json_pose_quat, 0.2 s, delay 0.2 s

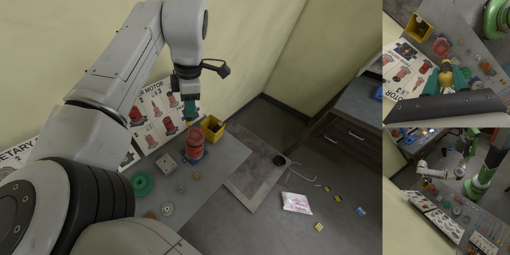R 833 161 341, 0 0 -100, -100 -1 0, 31. Base. Head -6 52. Camera 517 187 651, 61 -6 -79, -10 -99 0
{"arm": {"position": [0.833, 0.161, 0.341], "rotation": [0.001, 0.711, -0.703, 0.000], "gripper": 0.031}, "base": [0.000, 0.000, 0.000], "head": [-0.104, 0.908]}

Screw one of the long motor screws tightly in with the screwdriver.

{"arm": {"position": [0.831, 0.163, 0.339], "rotation": [0.000, 0.307, -0.952, -0.002], "gripper": 0.021}}
